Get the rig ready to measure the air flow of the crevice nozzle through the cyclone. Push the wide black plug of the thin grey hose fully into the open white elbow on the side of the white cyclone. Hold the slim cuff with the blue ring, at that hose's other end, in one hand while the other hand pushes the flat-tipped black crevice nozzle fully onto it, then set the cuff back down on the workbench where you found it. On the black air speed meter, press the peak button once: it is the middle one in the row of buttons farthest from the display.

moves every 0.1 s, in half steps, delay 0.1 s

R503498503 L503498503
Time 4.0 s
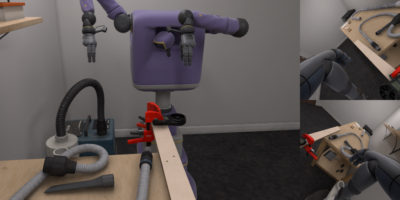C521 R431565566499600499510499401083t517489604i526592607m507592607e416468640 L542561535500600500489500599083t517511604i526408607m507408607e612529578

R503500503 L503502503e496512499
R503510503e497514497 L501510501e496534499
R501524501e497530500 L500524503e493556496
R501536501e499542499 L501536501e494570494
R501544501e492550500 L501544501e494576494
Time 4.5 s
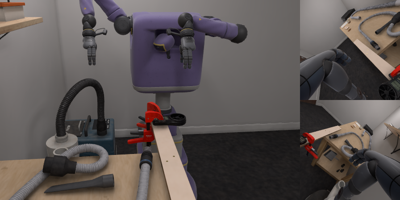C521 R431570566500600500510500401083t517489604i526592607m507592607e415472640 L542565535500600501489499599083t517511604i526408607m507408607e612536578

R503552503e477562500 L503552503e493580496
R501546504e486554500 L501546504e493572496
R500538503e497544500 L500538503e494560494
R503536503e501540499 L503536503e494556494
R503536503e500542497 L503538503e496558496
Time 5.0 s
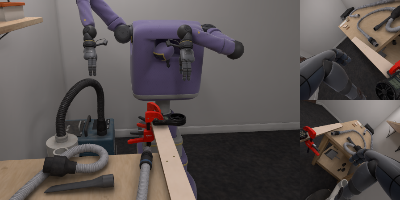C521 R431583566499600499510500401083t517489604i526592607m507592607e412487640 L542579535500600501489499599083t517511604i526408607m507408607e610556576

R501536501e497542497 L501538501e494558494
R501538501e497544497 L501538501e494556494
R501538501e501540496 L503538503e496558493
R503540500501500501500e501540490 L501538504e494558494
R504542499503500500500e501540484 L501538504e493558493
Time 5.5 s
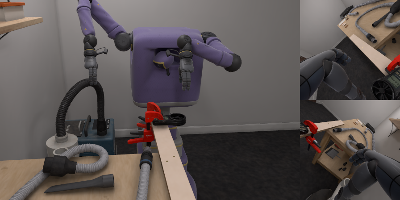C521 R431594566500600499510500401083t517489604i526592607m507592607e412499640 L542589535500600501488499599083t517511604i526408607m507408607e609572575

R503544497503500500500e503538483 L503536503e493560493
R501544496503500500500e504538482 L501536501e490562493
R503538497503500500500e514530480 L501530504e487562493
R501526499e528516483 L501520504e489548492
R501510501e518506490 L501508504
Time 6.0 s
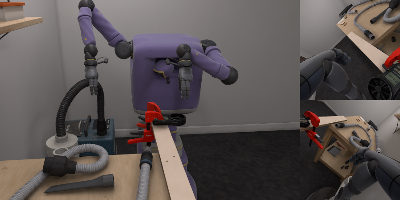C521 R431607564499600503510503401083t517489604i526592607m507592607e413509637 L542600535500600501489499599083t517511604i526408607m507408607e606589573

R503500503 L503498503
hold
hold
hold
hold
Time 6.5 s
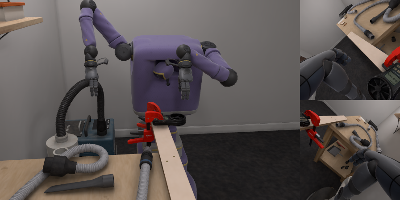C521 R431608564499600502510502401083t517489604i526592607m507592607e416510636 L542601535500600501489499599083t517511604i526408607m507408607e605592572

hold
R500498500499500501500
R497496494497498503500
R493496490496498501500
R492496486493498501500
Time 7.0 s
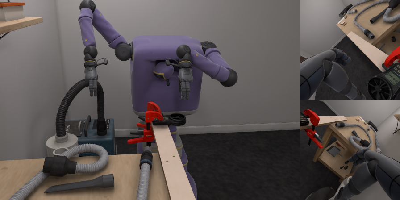C521 R430608563498600501511501401083t517489604i526592607m507592607e415510636 L542601535500600501489499599083t517511604i526408607m507408607e605592572

R489494480492498503500
R486492475490498504500
R483492469489496506500
R480492466487496504500e463538500
R479492462486498506500
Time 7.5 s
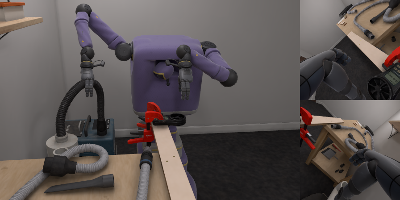C521 R426607556496600493513494401083t517489604i526592607m507592607e409516636 L542601535500600501489499599083t517511604i526408607m507408607e605592572

R476492459483498506500
R475490455482498507500
R473490450483500508500e460560491
R472490446482500507500e459566487
R472490443482500507500e462570484
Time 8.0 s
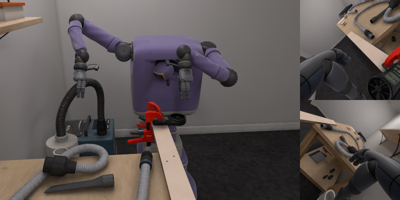C521 R418605541490597477515479404083t517489604i526592607m507592607e398529636 L542601535500600501489499599083t517511604i526408607m507408607e605592572

R473490442480502508500e463574480
R475492441480504508500e467578476
R475492438480506508500e472582472
R476494436483506508500e479584462
R480494435483508508500e484580459
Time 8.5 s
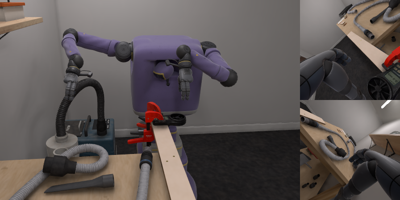C521 R410603524482590461514463408083t517489604i526592607m507592607e389549631 L542601535500600501489499599083t517511604i526408607m507408607e605592572

R483494435483510508500e492580452
R487494434486510508500e497582446
R493494434487510507500
R500496435487510507500
R504496436490510507500e520568435
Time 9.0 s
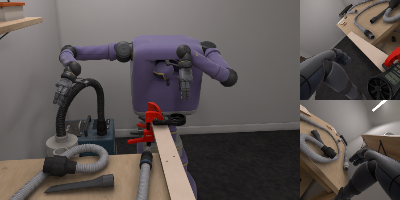C521 R405603504472583452509452412083t517489604i526592607m507592607e387571618 L542601535500600501489499599083t517511604i526408607m507408607e605592572

R511496438492510506500e528562429
R520492438492510506500e534558429
R524496442494510506500
R531492443497510506500
R538492448497510506500
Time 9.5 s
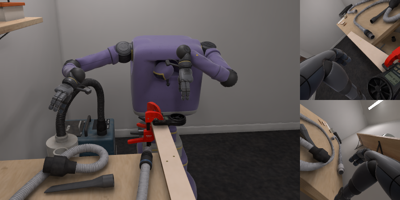C521 R409602487463578450503448415083t517489604i526592607m507592607e395588600 L542601535500600501489499599083t517511604i526408607m507408607e605592572

R544490451499508507500
R548490455500508506500 L501498504
R550486459501508504500e561524439
R554486463501506504500e562520443
R555484468501506504500e561510448
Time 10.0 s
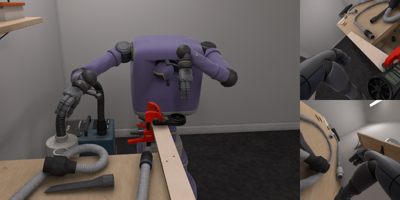C521 R421601473456577454499449414083t517489604i526592607m507592607e409595582 L542601535500600501489499599083t517511604i526408607m507408607e605592572

R555482473503504506500e559504452
R554482477503504506500e557500458
R552480482503504506500e555498462
R551482486503502506500e551496466
R547482487501502504500e547496470
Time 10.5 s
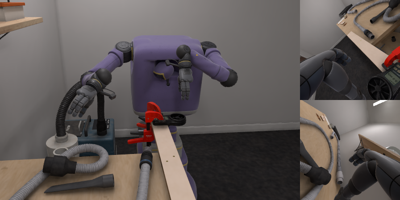C521 R436597466450576459498451413083t517489604i526592607m507592607e424596570 L542601535500600501489499599083t517511604i526408607m507408607e605592572

R541482490501502504500e542494475
R537484494503502503500e538494479
R533484496503500503500
R525488497
R518490501500500503500
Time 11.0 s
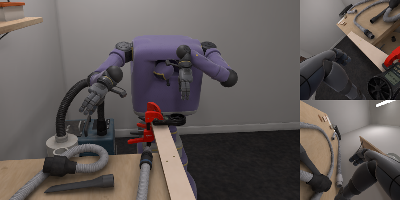C521 R446594463447576461499454411083t517489604i526592607m507592607e435595564 L542601535500600501489499599083t517511604i526408607m507408607e605592572

R513494501
R507496501
R503496503
hold
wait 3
R500494506
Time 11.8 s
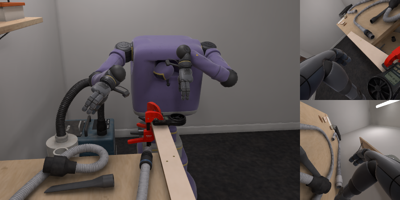C521 R448593462447575461499454411083t517489604i526592607m507592607e437594563 L542601535500600501489499599083t517511604i526408607m507408607e605592572

R501494507
hold
hold
L523490486497506500500e534478503
L548484469493512499500e569454507
